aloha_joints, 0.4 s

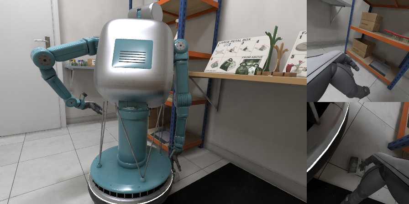R joints 10 7 -8 34 26 -12 -35, 153 -280 119, -50 -18 -85, 80 28 -53, 96, tips 15 -12 123, 15 105 124, 4 129 120. L joints -43 47 0 109 -4 29 86, 259 262 471, 11 -81 -57, -99 -14 0, 34, tips 15 -13 124, 15 -80 126, 7 -44 74. Torso joints 18. Base. Camera -796 -111 785, 98 1 -21, 2 -100 5
[-0.746, 0.819, -0.002, 1.906, -0.062, 0.503, 1.497, 0.35, 0.015, -0.013, 0.124, 0.015, -0.080, 0.126, 0.007, -0.044, 0.074, 0.176, 0.127, -0.134, 0.588, 0.457, -0.211, -0.616, 1.00, 0.015, -0.012, 0.123, 0.015, 0.105, 0.124, 0.004, 0.129, 0.120, 0.018, 0.000, 0.000, 0.000]

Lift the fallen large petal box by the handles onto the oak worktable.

[-0.746, 0.819, -0.002, 1.906, -0.062, 0.503, 1.497, 0.35, 0.015, -0.013, 0.124, 0.015, -0.081, 0.126, 0.007, -0.043, 0.074, 0.237, 0.143, -0.237, 0.472, 0.600, -0.148, -0.666, 1.00, 0.015, -0.012, 0.123, 0.016, 0.105, 0.124, 0.004, 0.129, 0.120, 0.018, 0.000, 0.000, 0.000]
